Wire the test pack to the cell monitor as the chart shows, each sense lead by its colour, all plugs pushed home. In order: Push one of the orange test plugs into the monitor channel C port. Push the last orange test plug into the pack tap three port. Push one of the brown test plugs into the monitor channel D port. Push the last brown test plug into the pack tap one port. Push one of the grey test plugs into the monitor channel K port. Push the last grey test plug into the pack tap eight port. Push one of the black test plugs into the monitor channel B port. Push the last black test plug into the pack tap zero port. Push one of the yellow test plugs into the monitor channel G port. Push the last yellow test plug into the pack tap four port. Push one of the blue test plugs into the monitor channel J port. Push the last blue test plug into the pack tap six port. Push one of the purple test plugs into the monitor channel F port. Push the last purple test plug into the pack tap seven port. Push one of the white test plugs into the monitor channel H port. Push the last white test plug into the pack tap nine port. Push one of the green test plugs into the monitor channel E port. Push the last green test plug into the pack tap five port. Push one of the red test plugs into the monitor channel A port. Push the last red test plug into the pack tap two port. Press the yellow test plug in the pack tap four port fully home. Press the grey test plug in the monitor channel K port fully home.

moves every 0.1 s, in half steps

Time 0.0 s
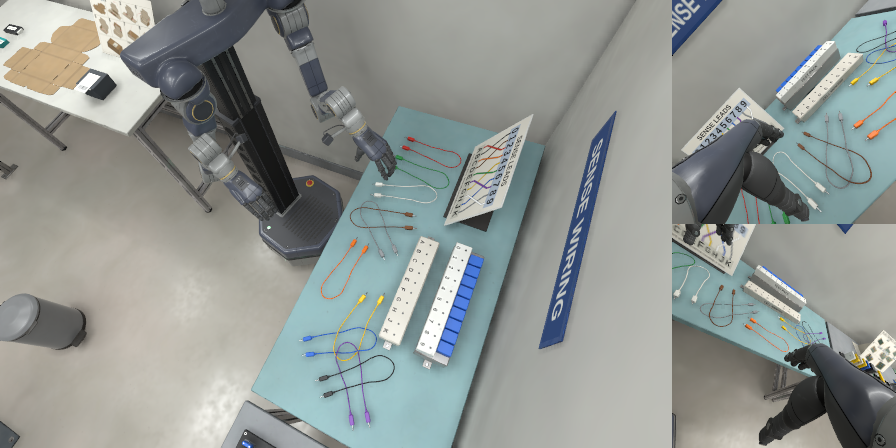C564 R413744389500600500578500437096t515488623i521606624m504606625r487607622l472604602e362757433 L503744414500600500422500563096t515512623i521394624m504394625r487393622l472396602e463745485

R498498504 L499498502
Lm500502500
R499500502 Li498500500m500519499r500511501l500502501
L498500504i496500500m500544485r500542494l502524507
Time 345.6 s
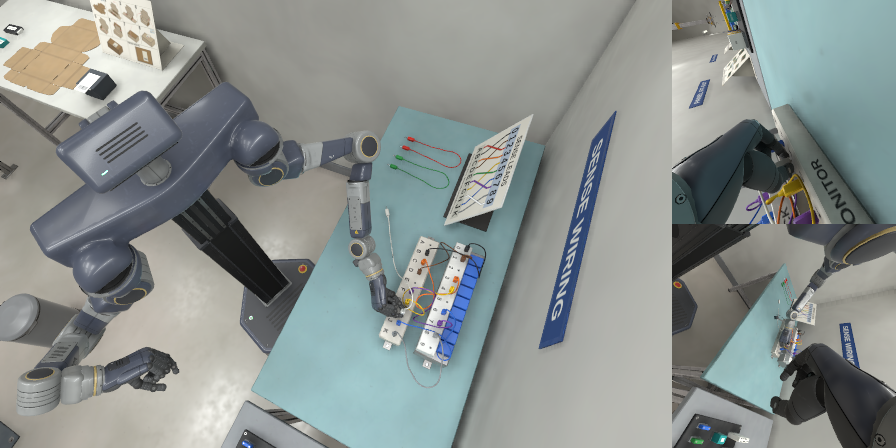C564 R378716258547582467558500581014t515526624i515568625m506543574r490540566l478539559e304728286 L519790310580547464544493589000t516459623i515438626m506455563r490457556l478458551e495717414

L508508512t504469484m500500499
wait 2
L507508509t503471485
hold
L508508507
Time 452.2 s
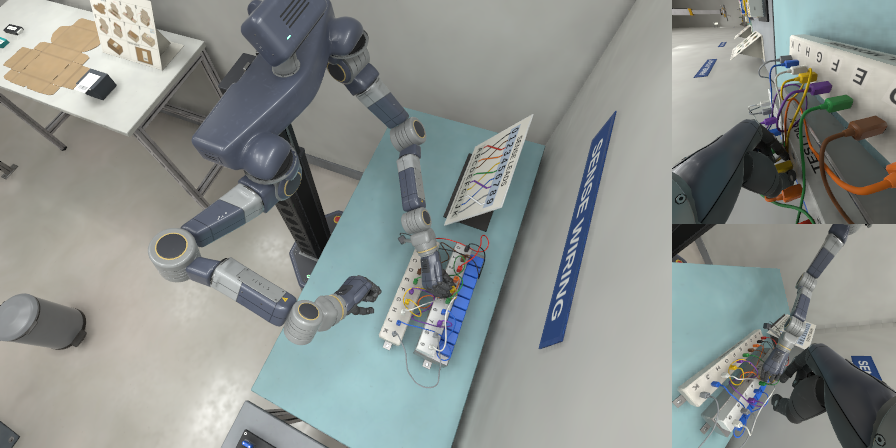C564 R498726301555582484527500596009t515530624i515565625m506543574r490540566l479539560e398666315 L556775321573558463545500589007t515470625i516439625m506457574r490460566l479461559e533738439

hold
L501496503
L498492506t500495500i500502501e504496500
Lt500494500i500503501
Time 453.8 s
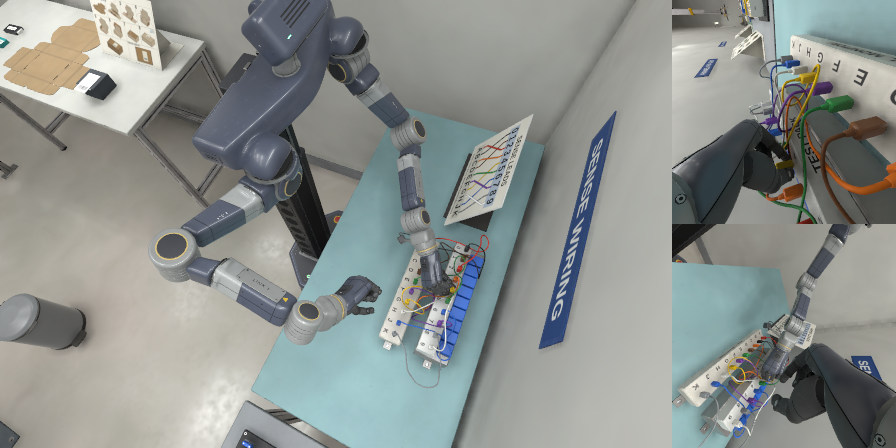C564 R498726301555582484527500596009t515530624i515565625m506543574r490540566l479539560e398666315 L555774321573557463544501590000t513465625i516444626m507456566r490459559l479460554e533738440

hold
L498508504
Lm500499498r500499498l500499499
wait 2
L498504504t506468486i506530485r500499499l500499499
L497500503500500500500t505470487i505528486
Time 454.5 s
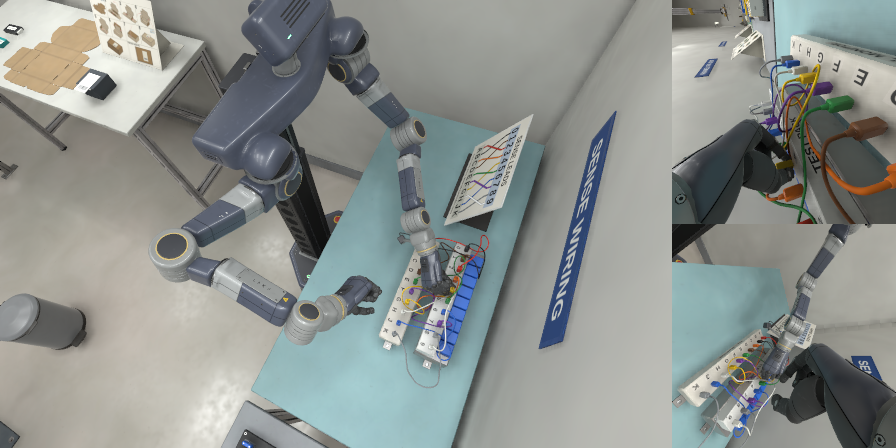C564 R498726301555582484527500596009t515530624i515565625m506543574r490540566l479539560e399666315 L555774321573557463544501590000t513465625i516444626m507455563r490458556l478458551e533738440

L497496503t505471488i505527487
L497494503
L497492503t504472489i504526488
L497488503
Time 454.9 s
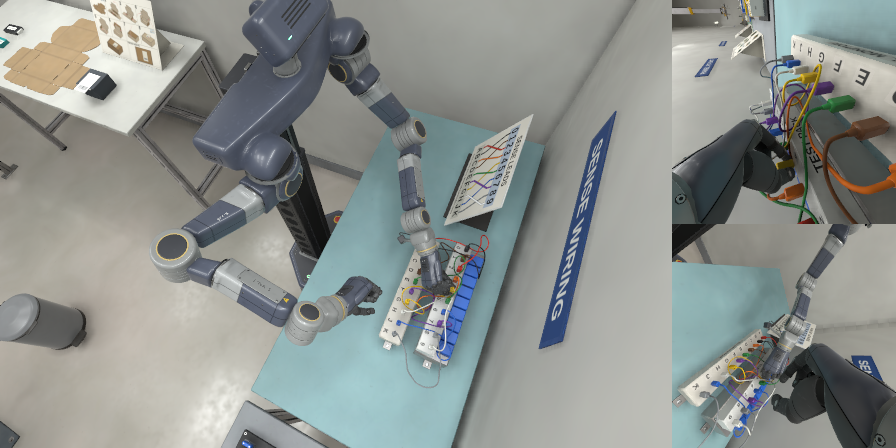C564 R498726301555582484527500596009t515530624i515565625m506543574r490540566l479539560e398666315 L555774321573558464544501590001t514465625i517444626m507455563r490457556l478458551e533738440

L497488503t503473489
L497486503
hold
hold
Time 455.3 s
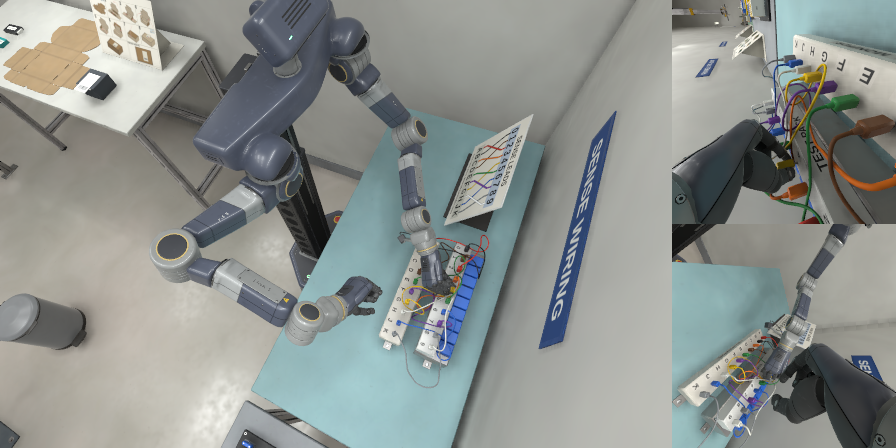C564 R498726301555582484527500596009t515530624i515565625m506543574r490540566l479539560e398666315 L555773321573557463544501590001t514465625i517444626m507455563r490457556l478458551e534738440

hold
hold
hold
hold
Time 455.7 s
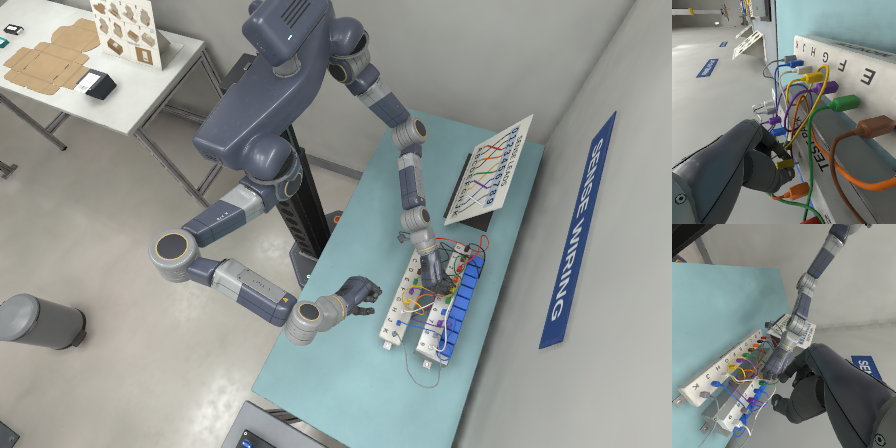C564 R498726301555582484527500596009t515530624i515565625m506543574r490540566l479539560e398666315 L555772321573557463544501590001t514465625i517443626m507455563r490457556l478458551e534738440

Lt504474490i504525489
Lt503481493i502517492m500500502r500501502l501501502
Lt501495497i500503497m500500504r500501504l501501503
Lt501505499i499493499m500501509r500502508l501502507
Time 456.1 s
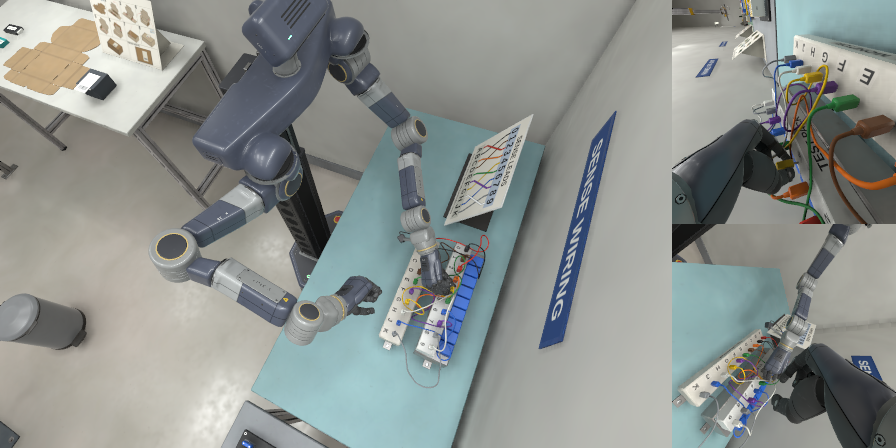C564 R498726301555582484527500596009t515530624i515565625m506543574r490540566l479539560e398666315 L555773321573557463544501590002t514466624i516442625m507456566r490458559l478459553e534738440

Lt501507500i499492500r500501505l500501504
Lt501507500i499492500
Lt500503500i499493500m499500502r500500502l500500502
Li499493500m500500502
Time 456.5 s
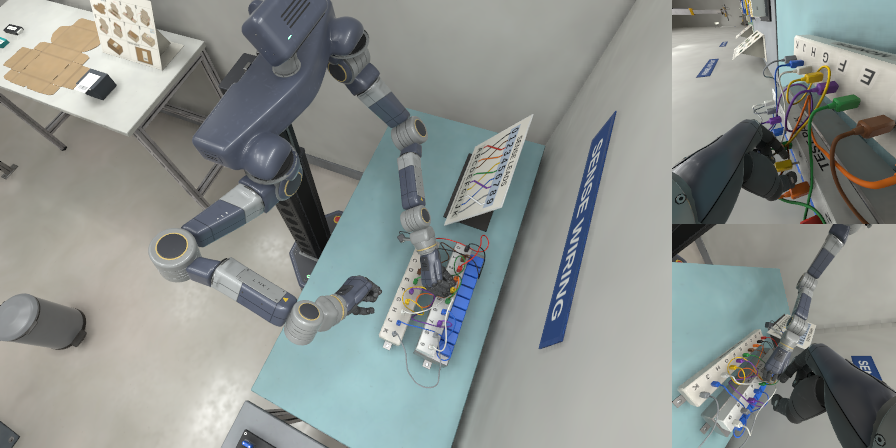C564 R498726301555582484527500596009t515530624i515565625m506543574r490540566l479539560e398666315 L555772321573557463544501590011t515472624i515436624m506456573r490459564l478460558e534738440

L499498502i499494501r500500502
L499488502m500500501r500500502
L500478504l501501501
L502472505t500500501
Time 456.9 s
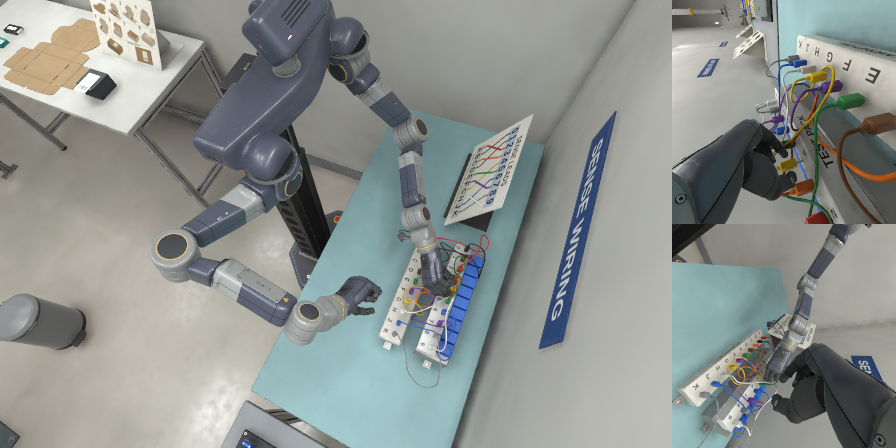C564 R498726301555582484527500596009t515530624i515565625m506543574r490540566l479539560e398666315 L555770321573557463544501590012t515472624i515433625m506456574r490459566l479461559e534737440

L502472505500500500500
L500482504i500499500
Li500502500
Li500503500
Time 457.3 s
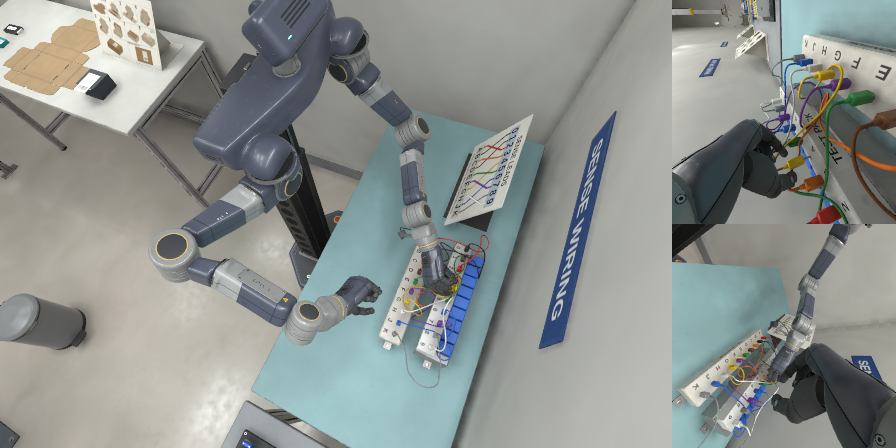C564 R498726301555582484527500596009t515530624i515565625m506543574r490540566l479539560e398666315 L555767321573557463544501590012t515472625i515433625m506456574r490459566l479461559e536736441

hold
hold
hold
L502506505t500499500i500502500
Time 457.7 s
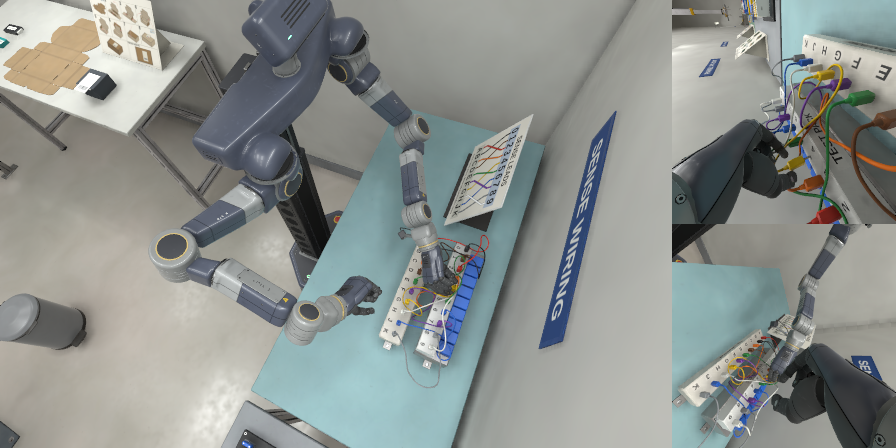C564 R498726301555582484527500596009t515530624i515565625m506543574r490540566l479539560e398666315 L556767321573557463544501590011t515472625i515434625m506456574r490459566l479461559e536736440

L505512509t500497499i500501500
L503510508t500499500i500502500
L500506504i500501500
hold
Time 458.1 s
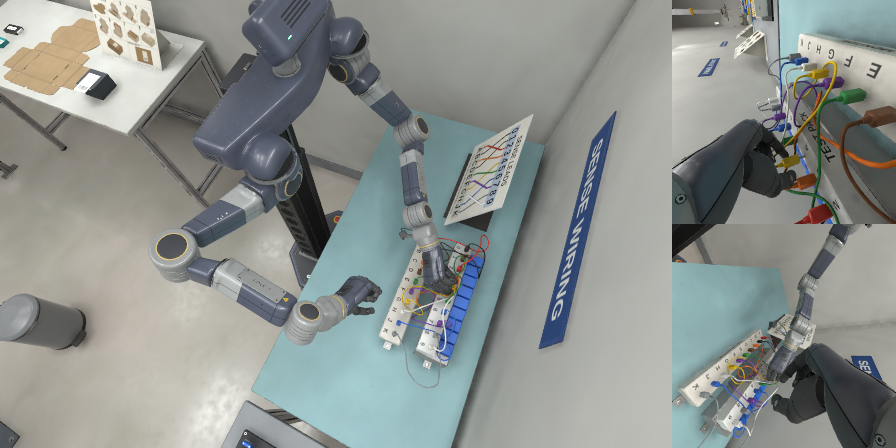C564 R498726301555582484527500596009t515530624i515565625m506543574r490540566l479539560e398666315 L556769322573557463544501590009t514470625i515436626m506456574r490459566l479461559e535737441

hold
Lt501495500i501505500
Lt501494500
Lt500494500i500506500
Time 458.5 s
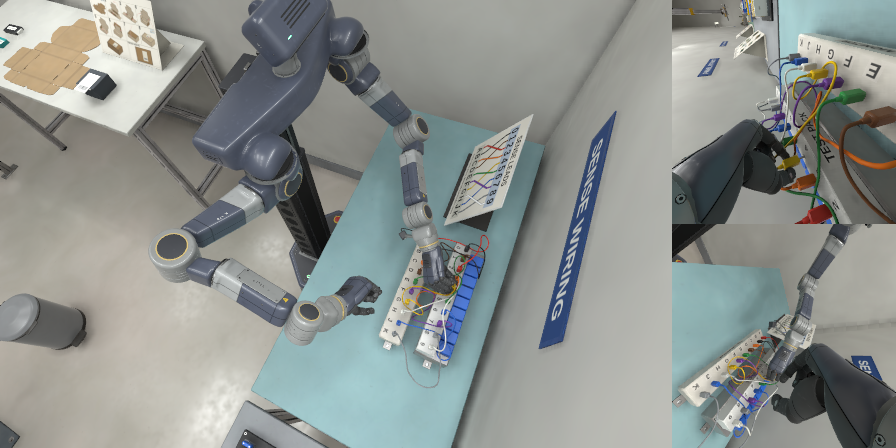C564 R498726301555582484527500596009t515530624i515565625m506543574r490540566l479539560e398666315 L556769322573557463544501590004t515466625i516439626m506456574r490459566l479461559e535737441

Li500502500
Lt501490497i501510497m500500499r500500499l500500499
Lt502481493i503519493m500500497r500500497l500500497
Lt503475489i505525489
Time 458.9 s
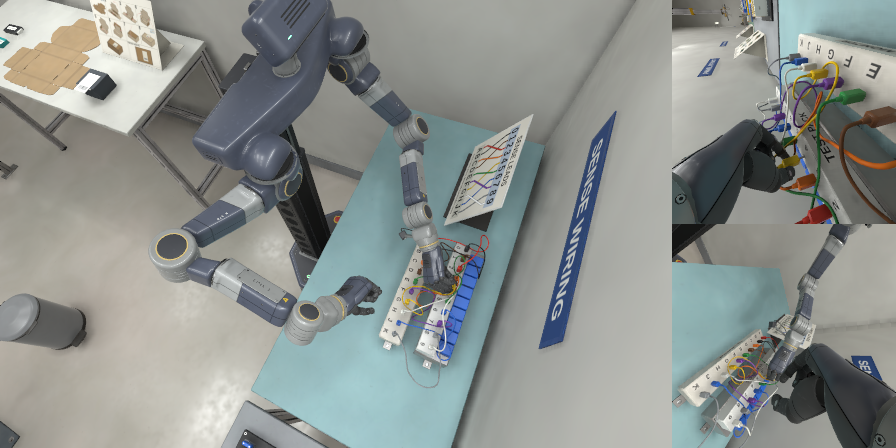C564 R498726301555582484527500596009t515530624i515565625m506543574r490540566l479539560e398666315 L556769322573557463544501590000t515463624i516441626m506456572r490460564l479461557e535737441

Lt503476490m500500497r500500497l501500497
Lm500500497r500500497
Lm500500497r500500497l501499498
Lm500500497r500500497l500500498
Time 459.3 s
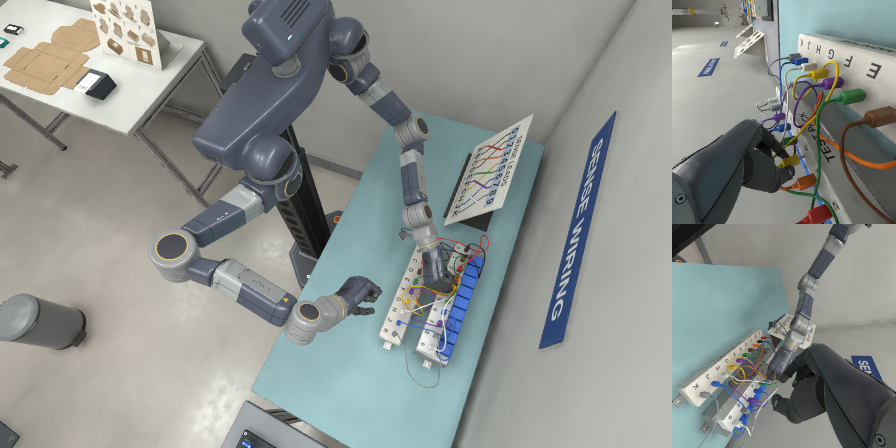C564 R498726301555582484527500596009t515530624i515565625m506543574r490540566l479539560e398666315 L556769322573557463544501590000t515463624i516441626m506456569r490460560l479460554e535737441

hold
Lm500500497r500499497l500500498
hold
Lm500500497l500499498
Lm500500497r499499498
hold
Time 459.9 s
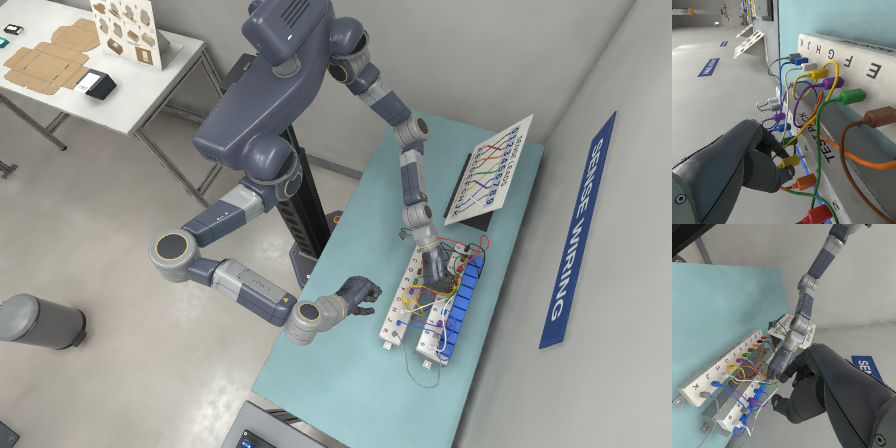C564 R498726301555582484527500596009t515530624i515565625m506543574r490540566l479539560e398666315 L556769322573557463544501590000t515463624i516441626m507456564r490458557l479460551e535737441

hold
L497498501510500497500m500499499r500498499l500499500
L496498498517500496500
L498502499512500496500
